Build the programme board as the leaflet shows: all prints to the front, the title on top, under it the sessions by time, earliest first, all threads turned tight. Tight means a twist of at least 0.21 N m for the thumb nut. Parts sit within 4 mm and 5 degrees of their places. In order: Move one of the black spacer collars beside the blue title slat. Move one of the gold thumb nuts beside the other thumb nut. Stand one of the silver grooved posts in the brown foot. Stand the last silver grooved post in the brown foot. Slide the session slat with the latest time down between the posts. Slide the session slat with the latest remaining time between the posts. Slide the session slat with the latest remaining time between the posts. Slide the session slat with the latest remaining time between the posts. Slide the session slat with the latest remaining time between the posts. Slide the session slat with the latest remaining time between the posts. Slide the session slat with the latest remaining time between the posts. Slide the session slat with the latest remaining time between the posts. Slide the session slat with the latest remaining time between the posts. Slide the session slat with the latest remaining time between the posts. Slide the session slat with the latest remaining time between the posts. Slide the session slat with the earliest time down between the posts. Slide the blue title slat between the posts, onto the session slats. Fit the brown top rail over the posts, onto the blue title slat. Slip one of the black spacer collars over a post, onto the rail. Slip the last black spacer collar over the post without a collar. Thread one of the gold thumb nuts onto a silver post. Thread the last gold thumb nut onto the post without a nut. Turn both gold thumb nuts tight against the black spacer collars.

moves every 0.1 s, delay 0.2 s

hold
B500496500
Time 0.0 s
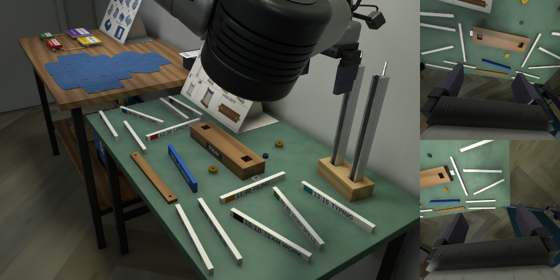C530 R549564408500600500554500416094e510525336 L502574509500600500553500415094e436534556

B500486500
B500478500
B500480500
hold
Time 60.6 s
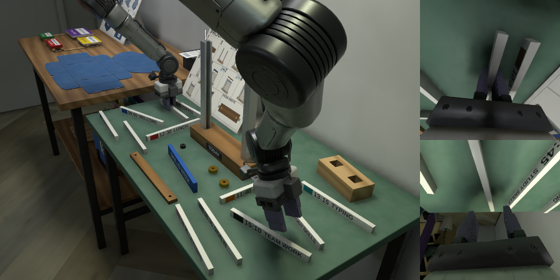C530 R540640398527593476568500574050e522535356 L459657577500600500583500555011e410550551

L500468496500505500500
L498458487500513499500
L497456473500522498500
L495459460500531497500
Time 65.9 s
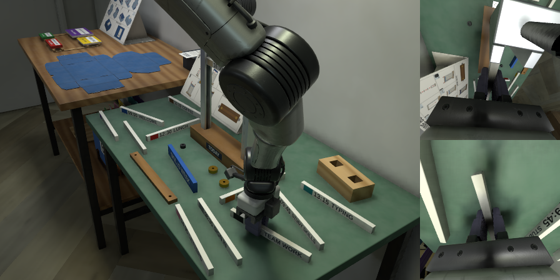C530 R526657411500600500568500573012e517545363 L514594489500600499415500448011e459514540

L500551500e498528479
L500550500e498527477
L500550500e497529474
L500550499e496530470
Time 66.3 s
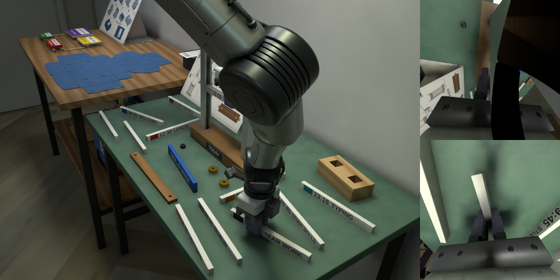C530 R526657411500600500568500573011e517545363 L514615489500600499415499447011e458527532

L500549500e496529466
L500544500
L500537500
L501526500
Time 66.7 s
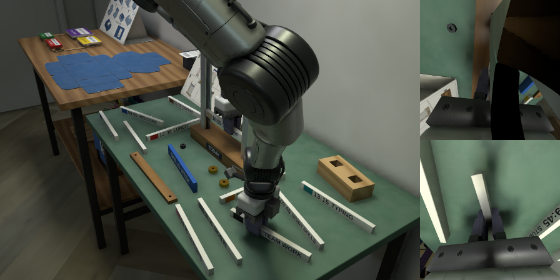C530 R526657411500600500568500573011e517545363 L514638489500600499415499447011e456542516

L501516500
L501507500
hold
hold
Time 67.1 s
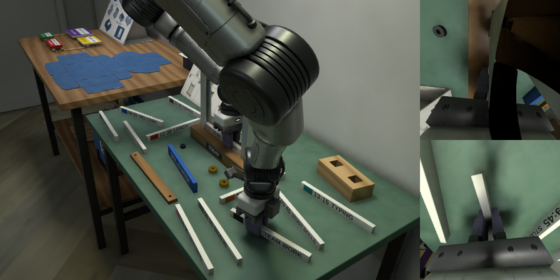C530 R526657411500600500568500573011e517545363 L514646489500600499415499447012e455546507

hold
L500500500
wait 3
L500500500500500500519
hold
L499501500
hold
hold
L500500500
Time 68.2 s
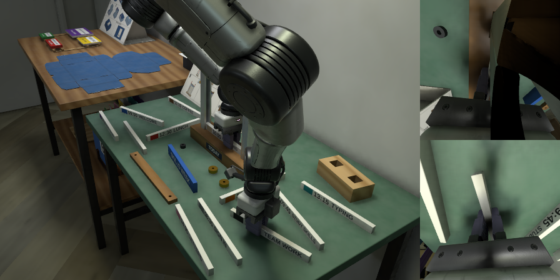C530 R526657411500600500568500573011e517545363 L515646489500600500415500447013e455547507

hold
hold
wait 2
R500496500
R500485500
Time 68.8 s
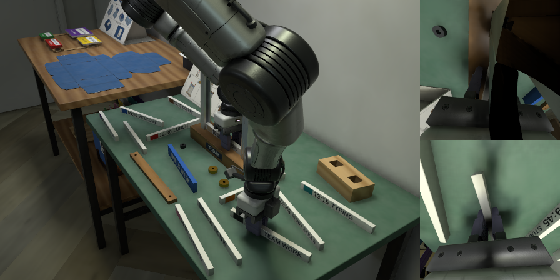C530 R526657411500600500568500573011e517545363 L514646489500600499415500447030e455547507

R499473502
R496462509499501501500
R490458519498502502500 L500496500
R483459532497503503500 L500485501
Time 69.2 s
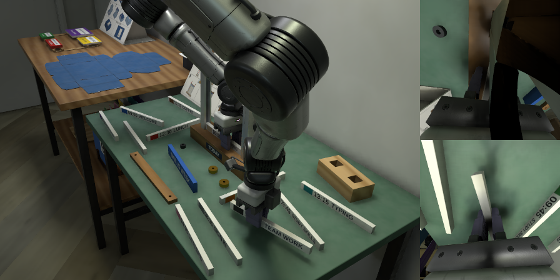C530 R525649411500600500568500573011e519542359 L514646489500600499415500447030e455547507

R478461541497504504500 L495476498
R476461546497504504500 L480474489
R476462544496504504500e511498528 L463477482
R475462543496504505500 L449482484
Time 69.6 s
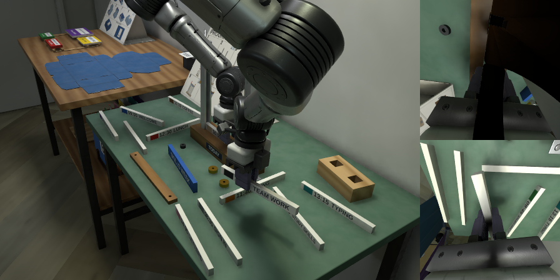C530 R518631425496600496571505570011e522537360 L513639488500600500415500447030e455543514

R476462544496504505500 L445484499e484488542
R476462545496504504500 L450483522e479484548
R477462545496505504500 L457481541e474481552
R479461546497505504500 L461481549e468479552
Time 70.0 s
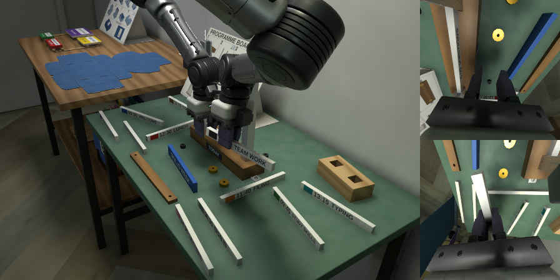C530 R508615443490599491575513565011e526536372 L493631484501600500415500447030e450538532

R481461545497504504500 L462481550e465477548
R486460546496504504500 L463480549500500501500
R490460547496504505500 L462480550
R494460549497504505500 L463480550
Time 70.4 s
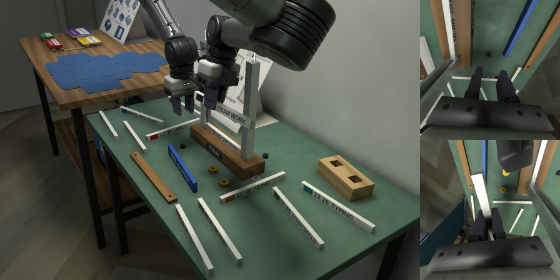C530 R499599462484598487578521559011e528535389 L476623504500600500415500447030e437529553

R497461548497504504500 L463480549
R501461548497505504500 L463480549e455470530
R505464547497504504500 L463481549
R512473543498503504500 L466482545
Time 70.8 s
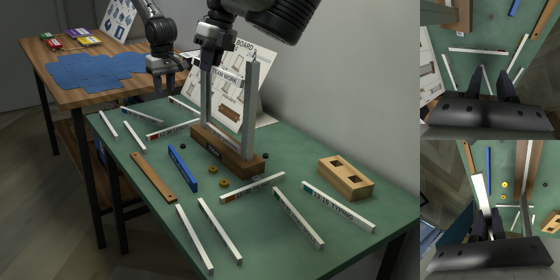C530 R497582482477596483580529553011e528531409 L460614524500600500415500447030e418519569

R517485535499502502500 L470484538e450485513
R518496523 L478488529e460490508
R515502512500501500500 L485493518e476493504
R509504504
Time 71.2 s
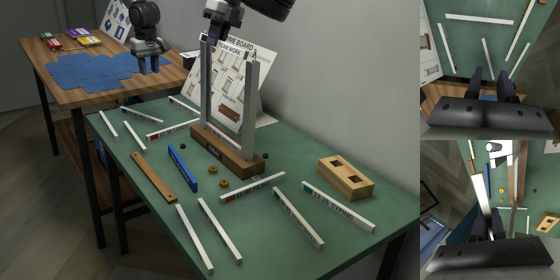C530 R502572499472594481581534548011e525525425 L446606542500600500415500447030e397508578

hold
L500501500
R500500500
hold
